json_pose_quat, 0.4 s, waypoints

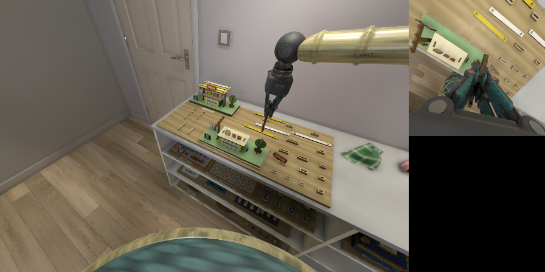R 699 -170 263, 1 -1 -100, -11 -99 1, 5. Base. Head 9 44. Camera 132 12 630, 71 11 -69, 15 -99 0
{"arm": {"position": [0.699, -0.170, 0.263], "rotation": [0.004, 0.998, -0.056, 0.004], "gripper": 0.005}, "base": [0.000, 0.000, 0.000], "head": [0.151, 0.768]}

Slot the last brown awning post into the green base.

{"arm": {"position": [0.679, -0.126, 0.195], "rotation": [-0.002, 0.986, -0.169, 0.002], "gripper": 0.000}, "head": [0.153, 0.768]}
